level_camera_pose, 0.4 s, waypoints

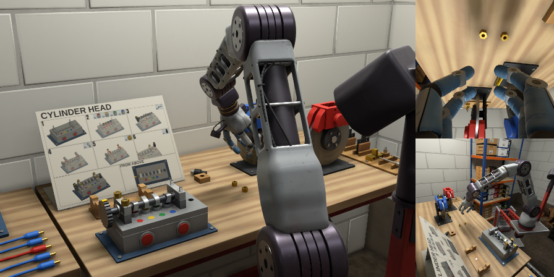R 116 447 1304, 36 88 32, -66 0 75, 28, tips 18 -22 146, 18 22 147, -18 22 147, -18 -22 146. Base. Camera 591, 0 30 95, 100 1 0
R529612576536588532434500575028t500500500i500500500m500500500r500500500 B500500500

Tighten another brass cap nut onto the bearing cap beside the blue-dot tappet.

R529631577525588541415500553028
